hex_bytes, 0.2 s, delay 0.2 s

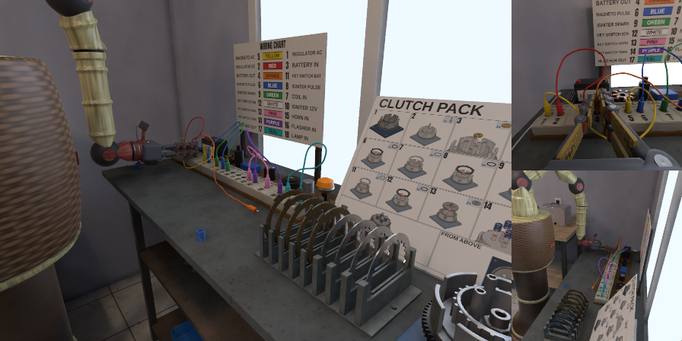R -233 260 1063, 78 12 61, 62 0 -79, 11. Camera 330, -1 31 95, 100 3 0

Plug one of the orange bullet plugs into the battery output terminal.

7C3803801800800800FF9
